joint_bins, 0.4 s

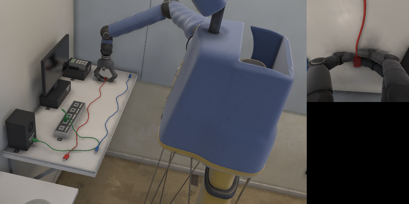R joints 78 65 -110 76 -58 -1 95, 703 -711 2, 1 -5 -100, 99 13 1, 14, tips 0 -23 158, 15 7 160, -15 20 160. Torso joints 903. Base. Camera 25 1228 1289, 14 -81 -57, -96 -25 13

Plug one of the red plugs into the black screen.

128 128 128 128 128 128 128 0 128 142 121 128 120 122 128 117 122 128 128 128 128
